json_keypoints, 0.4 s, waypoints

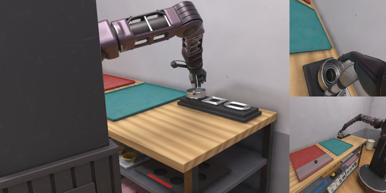R 237 -696 69, -5 -4 -100, 65 -76 0, 81, tips 12 -7 104, 20 87 105, 5 87 106, -8 35 48, -18 35 43. Base. Camera -732 118 428, 83 -48 -29, -51 -86 -5
{"arm": {"points": [243.3, -691.0, 188.9, 204.4, -657.4, 69.4, 269.3, -734.2, 69.0], "thumb": [12.0, -6.9, 104.1], "index": [20.0, 86.6, 104.8], "middle": [5.0, 86.7, 105.9], "ring": [-8.3, 34.9, 47.8], "little": [-18.2, 34.5, 43.4]}, "base": [0.0, 0.0, 0.000]}

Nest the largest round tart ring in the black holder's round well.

{"arm": {"points": [242.6, -691.4, 183.1, 208.2, -663.4, 63.6, 263.9, -729.3, 63.2], "thumb": [12.3, 6.8, 106.3], "index": [19.3, 78.9, 106.7], "middle": [5.1, 81.7, 106.4], "ring": [-8.4, 34.5, 48.3], "little": [-17.5, 33.7, 43.9]}, "base": [0.0, 0.1, 0.000]}
